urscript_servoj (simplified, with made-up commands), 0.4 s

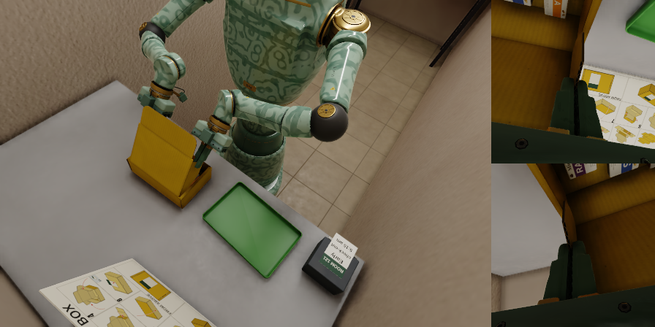R joints 52 28 -59 110 55 -109 98, 541 -124 178, 63 -1 -78, 4 100 1, 2. L joints 88 26 -110 112 53 -93 134, 527 87 170, 73 1 -68, -4 100 -2, 2. Torso joints 361. Base. Camera 833 430 876, -48 -27 -84, -61 79 9
right: servoj([0.9097, 0.4906, -1.0377, 1.9154, 0.9582, -1.8990, 1.7149])
right: rq_move(250)
left: servoj([1.5331, 0.4571, -1.9174, 1.9532, 0.9252, -1.6243, 2.3340])
left: rq_move(251)
set_torso([0.361])
set_base([0.000, 0.000, 0.0000])

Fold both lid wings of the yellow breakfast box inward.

right: servoj([0.7492, 0.5752, -1.1992, 2.0338, 0.3741, -1.6726, 1.8076])
right: rq_move(244)
left: servoj([1.3372, 0.4197, -2.0371, 1.9422, 0.5006, -1.8401, 2.6008])
left: rq_move(247)
set_base([0.000, 0.000, 0.0002])
